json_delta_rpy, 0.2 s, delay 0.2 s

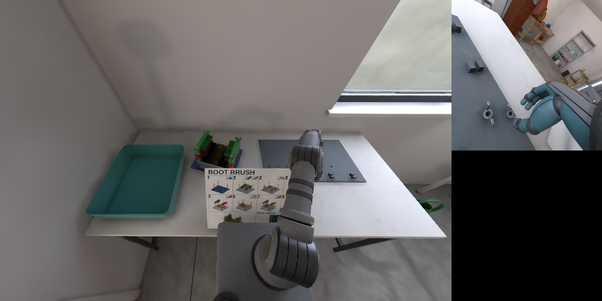R 433 -296 56, 1 0 -100, -96 -27 0, 27, tips 13 19 104, 20 59 105, 5 59 105. Base. Head 0 50. Camera 17 158 749, 64 0 -77, 0 -100 0

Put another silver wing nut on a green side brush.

{"arm": {"position": {"x": 0.9, "y": -5.8, "z": -19.2}, "rotation": {"roll": 0.0, "pitch": 0.5, "yaw": -0.5}}}
